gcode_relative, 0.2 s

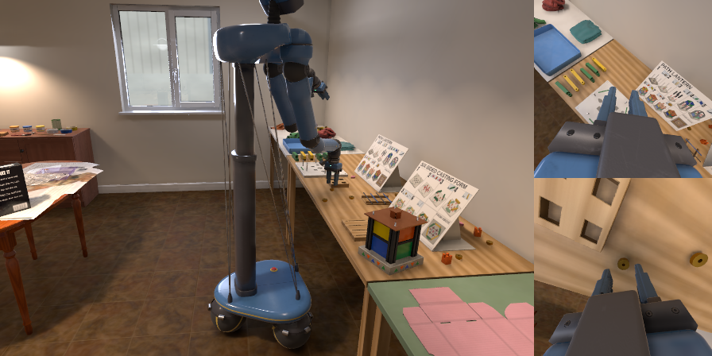R 420 100 855, 1 0 -100, 50 -86 0, 42. L 481 448 1315, 66 38 -65, 50 -87 0, 26. Base. Camera -366 -1728 1523, 20 93 -31, 98 -21 1

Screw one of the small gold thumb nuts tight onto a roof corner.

T1 G91 G1 X0.6 Y-0.9 Z-11.2
